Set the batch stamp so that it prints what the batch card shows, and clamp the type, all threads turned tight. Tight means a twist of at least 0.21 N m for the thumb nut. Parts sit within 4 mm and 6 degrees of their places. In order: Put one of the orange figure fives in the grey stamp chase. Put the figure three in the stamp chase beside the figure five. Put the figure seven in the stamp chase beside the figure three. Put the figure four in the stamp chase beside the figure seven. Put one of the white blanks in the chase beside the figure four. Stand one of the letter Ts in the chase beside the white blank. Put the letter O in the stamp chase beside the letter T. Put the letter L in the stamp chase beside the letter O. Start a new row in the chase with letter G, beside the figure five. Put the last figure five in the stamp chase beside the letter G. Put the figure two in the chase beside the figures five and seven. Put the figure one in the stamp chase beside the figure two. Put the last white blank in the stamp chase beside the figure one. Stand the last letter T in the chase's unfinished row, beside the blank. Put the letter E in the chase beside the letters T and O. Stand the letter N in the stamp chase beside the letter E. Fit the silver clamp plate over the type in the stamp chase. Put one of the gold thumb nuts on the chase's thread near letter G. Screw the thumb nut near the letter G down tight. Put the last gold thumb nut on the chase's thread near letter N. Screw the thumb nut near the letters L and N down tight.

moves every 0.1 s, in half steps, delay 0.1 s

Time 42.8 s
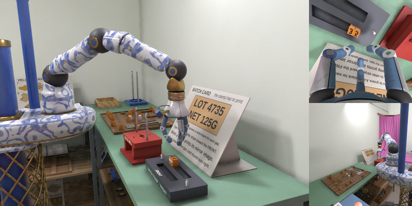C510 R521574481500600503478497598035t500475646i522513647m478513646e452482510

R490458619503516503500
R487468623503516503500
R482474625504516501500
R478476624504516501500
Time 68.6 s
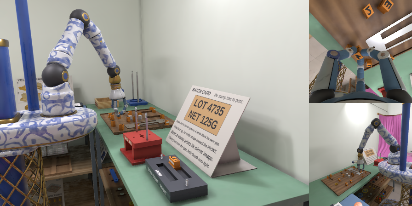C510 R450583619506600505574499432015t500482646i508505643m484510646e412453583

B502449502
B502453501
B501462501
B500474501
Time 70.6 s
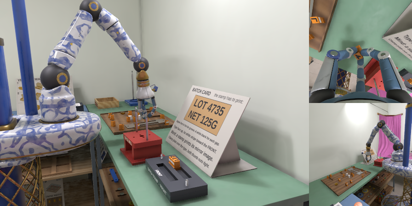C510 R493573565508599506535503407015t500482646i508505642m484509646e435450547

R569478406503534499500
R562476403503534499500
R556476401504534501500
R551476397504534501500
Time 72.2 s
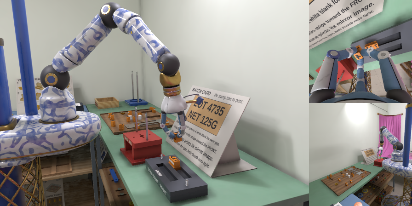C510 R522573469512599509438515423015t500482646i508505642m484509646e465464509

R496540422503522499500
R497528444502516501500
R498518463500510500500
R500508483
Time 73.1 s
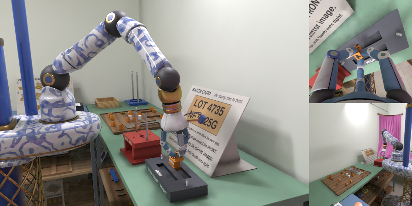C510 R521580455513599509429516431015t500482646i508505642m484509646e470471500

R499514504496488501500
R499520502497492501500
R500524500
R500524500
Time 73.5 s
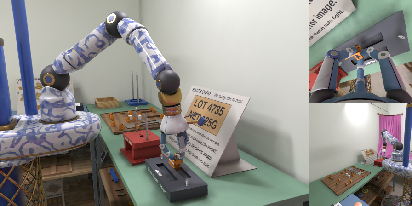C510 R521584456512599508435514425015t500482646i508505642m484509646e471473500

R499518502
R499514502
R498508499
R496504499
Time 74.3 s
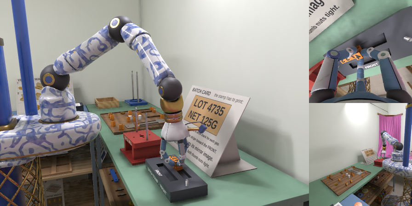C510 R521588456507600506434510425015t500482646i508505642m484509646e474476501

R503508503
R502504501
R500502500
hold
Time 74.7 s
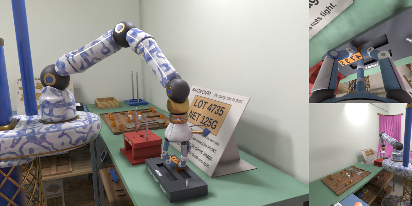C510 R521590457501600504434503425015t500482646i508504643m484509646e476480503

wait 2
Rt500506497m506493497
Rt500502499m502497499
Rt500499500i501500500m499500500
Rt500499500i501501500m499500500
Rt500498500i502501500m498501500
Rt500498500i503502500m498501500
Rt500496500i504502501m496502500
Rt500497500
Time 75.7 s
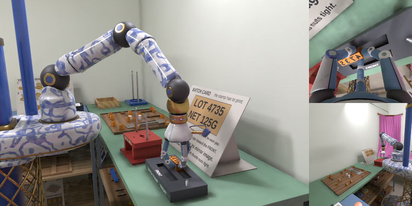C510 R521590457501600504434503425021t500479646i511506643m481511647e476480503

Ri506504502m498501500
Ri507504502
Ri507504502
Ri505503502
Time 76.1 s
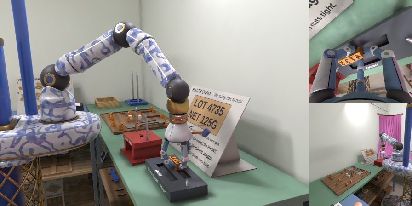C510 R521590457501600504434503425030t500476646i518510645m479512647e476480503

hold
hold
R499480502
R501460504499498502500t500499500i502501500m499500500
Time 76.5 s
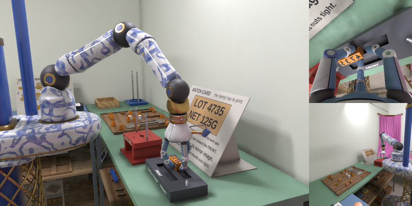C510 R521590457501600504434503425032t500476646i520511646m479512647e476480503

R508448524499492502500
R517444548500484500500t500499500
R514442573500474500500
R508440592500468500500
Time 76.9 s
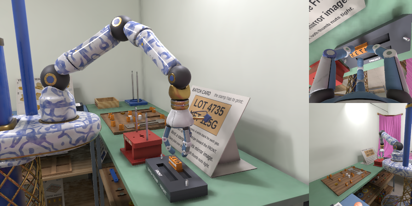C510 R523579464501600503441503420035t500475646i522512646m478512647e473474508

R499446604500464500500
R494454608500460500500
R487458608500458500500
R481460608500458500500
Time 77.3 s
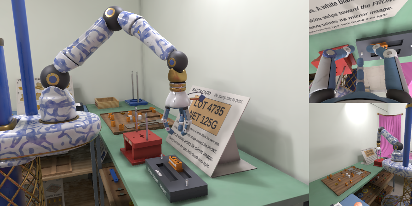C510 R522566490501600503470503405035t500475646i522512646m478512647e462461522

R477468608500458500500e452464547
R476478610500458500500
R473492611500458500500
R470504608502458501500
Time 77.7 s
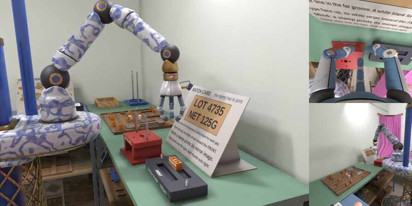C510 R517561514501600502501502400035t500475646i522512646m478512647e451454531

R466512607502456501500
R466516607500456500500
R464516608500458500500
R462516607500458500500
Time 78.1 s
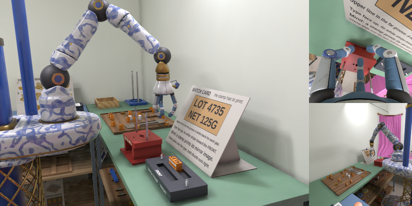C510 R510564534500600502529502404035t500475646i522512646m478512647e447452536

R462518607500456500500
R462518607500456500500
R460516607500458500500
R459516604500458500500
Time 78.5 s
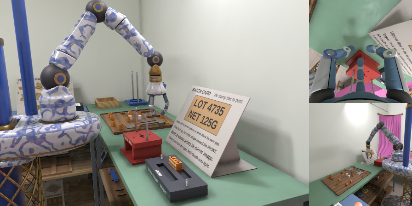C510 R501568560500600501562501421035t500475646i522512646m478512647e441452545

R459516604502458501500
R459516604502458501500
R456518605500456500500
R456518605501456498500
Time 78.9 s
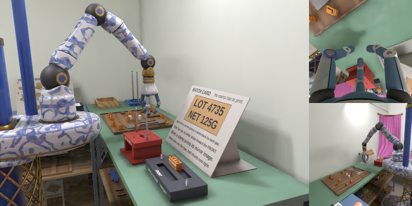C510 R493572580499600501581501442035t500475646i522512646m478512647e439454551

R456516605503458499500
R457516604502458501500
R457518604500458500500
R456518605500458500500
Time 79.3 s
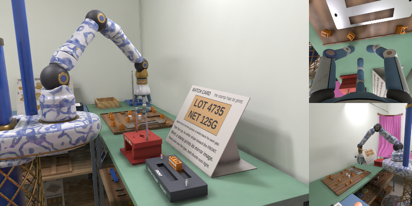C510 R482576606500600500597500475035t500475646i522512646m478512647e436461564

R454516605502458501500
R455516603502456501500
R456516605503456499500
R456518605501458498500
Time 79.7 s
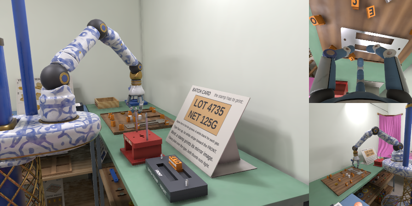C510 R472580629499600500600501508035t500475646i522512646m478512647e434471574

R455518603500458500500
R458516602502458501500
R461514592502462501500
R466514577503468499500
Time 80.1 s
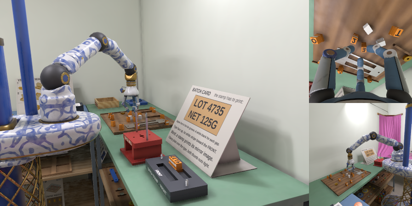C510 R463583651499600499593501537035t500475646i522512646m478512647e432486584

R476510557503478499500
R487506538502486501500
R494502517
R498500506
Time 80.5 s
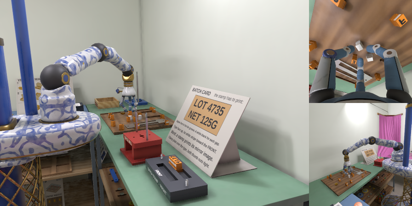C510 R459585660499600499588501548035t500475646i522512646m478512647e431496588

hold
hold
R502512501501500498500
R504526501
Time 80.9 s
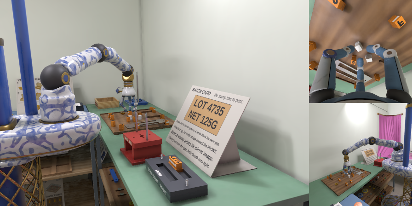C510 R459585660499600500588501548035t500475646i522512646m478512647e431496588

R504532501
R504532501
R503528499
R500522500
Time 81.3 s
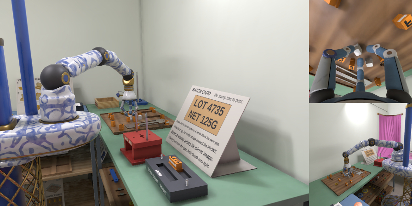C510 R460593660500600500588500548035t500475646i522512646m478512647e432501590

R500512500
R500504500
hold
Rt500505500i496498500m505497500
Rt500510500i491495500m510494500
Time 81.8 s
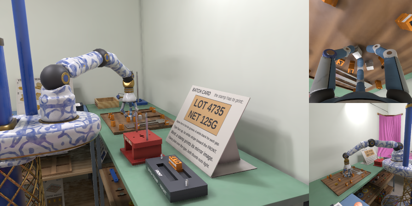C510 R460594660500600500588500548035t500475646i522512646m478512647e432502590

Rt500511500i490495500m511494499
Rt500508500i490494500m507496499
Rt500502498i499500498m504496497
Rt500504496i497499496m508492494
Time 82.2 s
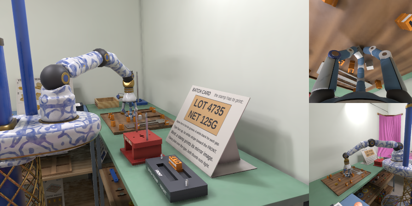C510 R460594660500600500588500548018t500483648i512507647m484511648e432502590

Rt500507495i495498495m511490492
Ri495497497m509491494
Rt500510496m508490495
Rm506490496
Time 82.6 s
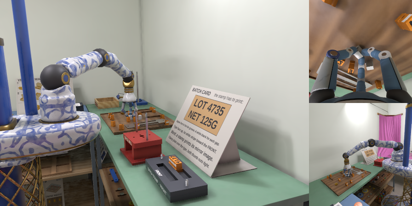C510 R460594660500600500588500548015t500481646i509505642m487511646e432502590

Rm506489496
hold
hold
R500480500t500508497m507488495
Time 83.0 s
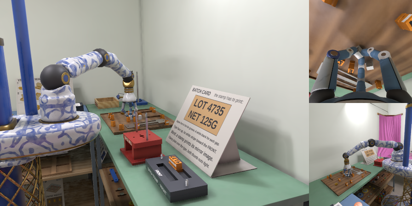C510 R460594660500600500588500548014t500482646i508505642m486511646e432502590

R501462498
R499450496500502500500
R503448492500504500500t500509496m506487495
R514458471500512500500
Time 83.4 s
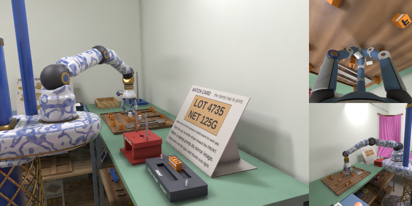C510 R460586660500600500588500547014t500481647i508505642m486510646e431495588

R526474445501522498500
R538478422501532498500
R545478408501538498500
R547478402500542500500
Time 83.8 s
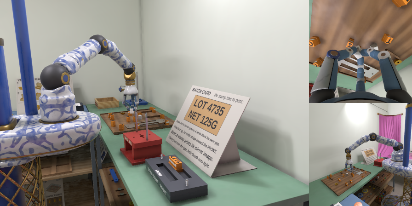C510 R466580647502600501595498530014t500481647i508504642m485509647e433479580

R548480400500542500500
R547480398500542500500e501444456
R547478398503542499500
R544478399503542499500
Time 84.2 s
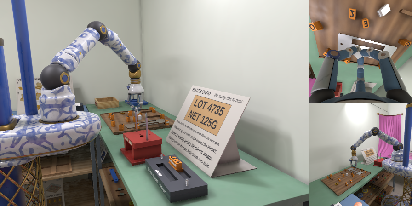C510 R475576628502600502600498503014t500481647i508504642m485509647e434469572

R544480399500542500500
R544480399500542500500
R542480400500542500500
R540480398503544499500
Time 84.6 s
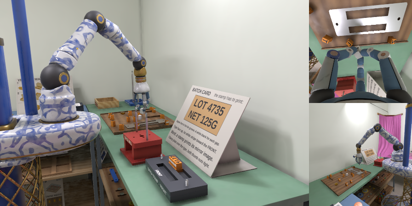C510 R486572603504600504594497467014t500481647i508504642m485509647e435457559

R540480398503544499500
R539478395502542501500
R537480396502542501500
R535480396502542501500
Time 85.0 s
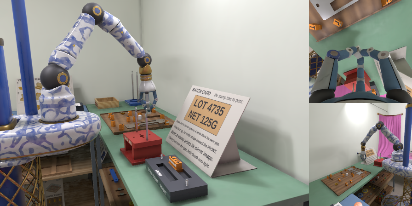C510 R494568584505600505581498442014t500481647i508504642m485509647e436452551

R535480396502542501500
R533480395502542501500
R531480394502542501500
R528480396502542501500
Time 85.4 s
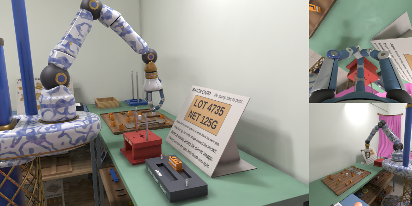C510 R502563561507600505559500419014t500481647i508504642m485509647e437449542

R527480395504542499500
R525480392504542499500
R523480392504542501500
R523480394504542501500
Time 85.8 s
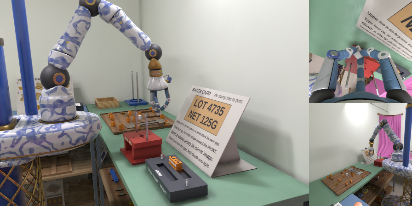C510 R508559538508599507530504405014t500481647i508504642m485509647e439446534

R523482394504542501500
R519482392504542501500
R520484390504542501500
R517496392504542501500
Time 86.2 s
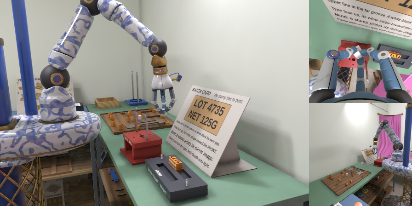C510 R513555514509599508499508400014t500481647i508504642m485509647e442446527

R516512393504542499500
R514532395504540499500
R513548398504540501500
R512556400504538501500
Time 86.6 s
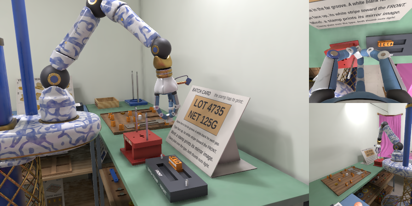C510 R517559488511599508465512407014t500481647i507504642m485509647e454453518

R511558402504538499500
R511558402504538499500
R511556404506536500500
R508552416504532499500
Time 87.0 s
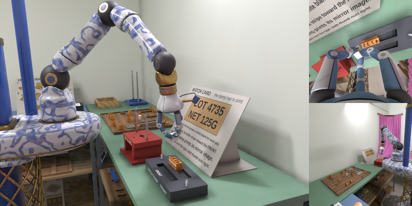C510 R519570469512599509442514420014t500481647i507504642m485509647e463461510

R508544429503528499500
R507530450502520501500
R503520467502512501500
R501510485
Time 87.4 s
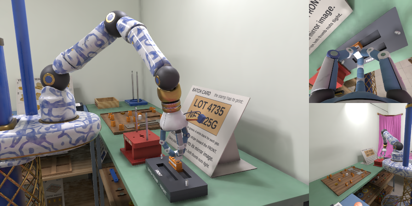C510 R521579453513599510427516434014t500481647i507504642m485509647e470472499

R501502496499502497500
hold
hold
R502502501496492501500
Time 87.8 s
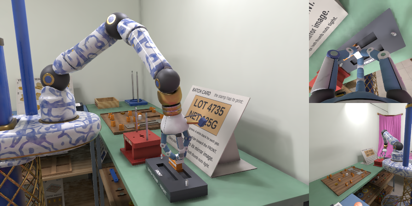C510 R521580451514599510425517436014t500481647i507504642m485509647e471473498

R506504502493484502500
R506510502492482504500
R504516501495486502500
R502522501497492501500e511516506
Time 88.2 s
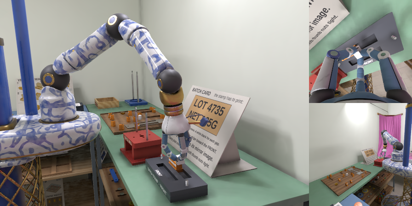C510 R522582452512599507431513428014t500481647i507504642m485509647e472474499

R502524501
R502522501t501510496m507489495
R500514500
R496508501
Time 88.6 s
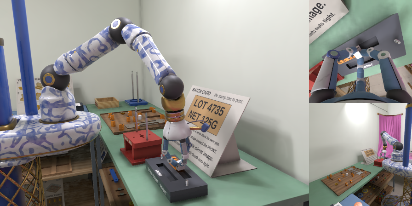C510 R522587452511599506434512426015t500481647i507504642m484509647e474477499

R494504500
R497504501498500506500
R503506503495498513500
R505508504495500515500
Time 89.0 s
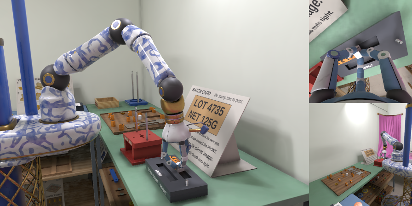C510 R522588452509599506434511426015t500482647i507504642m484509647e474478499

R505510504495500515500
R503508503
R501506503
hold
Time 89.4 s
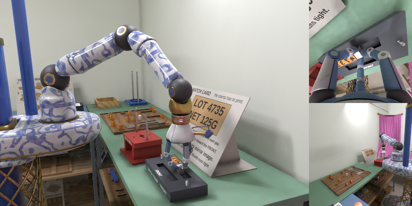C510 R523590452500600503434502425014t500482646i507504642m484509647e478483502

hold
R500500500
Rt501507497i499500500m506493496
Rt500502499m502497499
Rt500499500i501500500m499500500
Rt500498500i502500500m499500500
Rt500498500i503501500m498500500
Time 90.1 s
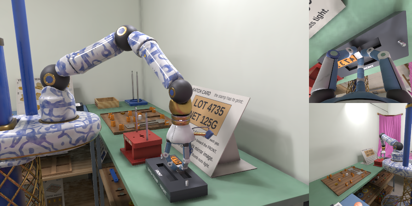C510 R523590452500600503433502425017t500480647i508505642m483511647e478483502

Rt500498500i503502500m498500500
Rt500495500i506503501m495502499
Rt500496500i508505503
Rt500498500i508505504m498501500
Ri506504503m499500500
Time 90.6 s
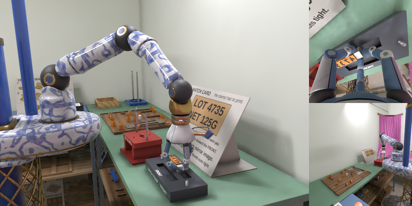C510 R522590453500600503434502425028t500475647i515509644m479512647e478483502

Ri504502502
Ri503501501
Ri502501501
hold
hold
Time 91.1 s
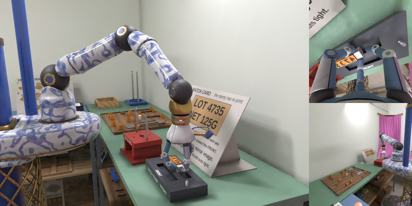C510 R523590453500600503434502425033t500476647i521512647m479512647e478483502

R500482500
R501464504499498502500t500499500i501501500m499501500
R499458521499490502500
R501460540500478500500
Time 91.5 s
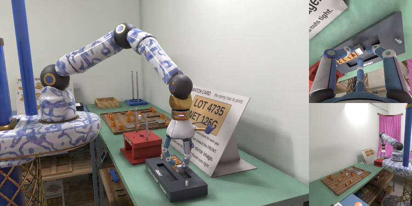C510 R522585453499600502435501424034t500475647i521512647m478512647e477481503

R501458564501464498500
R500458583500454500500
R500462591500448500500
R498466595500446500500
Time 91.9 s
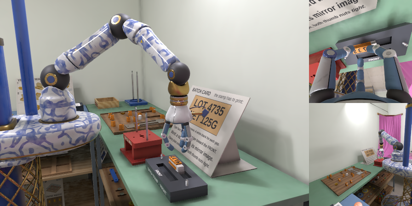C510 R522577468500600502459501409035t500475647i522513647m478513647e472472511

R498474597500444500500
R495482598502442501500
R493488597502442501500
R492488595500444500500
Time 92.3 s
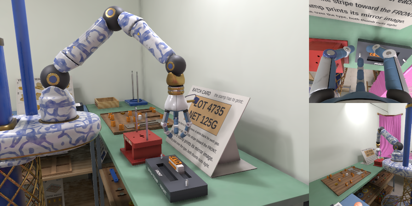C510 R521571492500600501506501400035t500475647i522513647m478513647e463462522

R489486596500444500500
R485488597502442501500
R482488593502442501500
R480488593500442500500
